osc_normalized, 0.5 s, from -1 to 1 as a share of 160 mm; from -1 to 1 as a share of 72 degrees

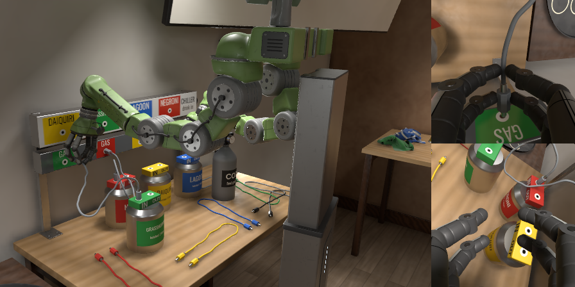R 462 -191 306, 20 73 -65, 90 13 42, 34, tips 18 -25 147, 18 25 147, -18 25 147, -18 -25 147. L 666 169 301, 10 25 -96, 21 94 26, 3, tips 19 9 147, 18 -10 148, -18 -13 146, -18 15 146. Base. Camera -312 1167 767, 40 -87 -28, -90 -43 4

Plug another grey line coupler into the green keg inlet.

[-0.003, 0.002, 0.002, 0.000, 0.000, 0.000, 0.47, 0.000, 0.000, 0.000, 0.000, 0.000, 0.000, 0.000, 0.000, 0.000, 0.000, 0.000, 0.000, 0.030, 0.023, -0.127, -0.006, 0.003, 0.003, 1.00, 0.000, 0.000, 0.000, 0.000, 0.000, 0.000, 0.000, 0.000, 0.000, 0.000, 0.000, 0.000, 0.000, 0.000, 0.000]
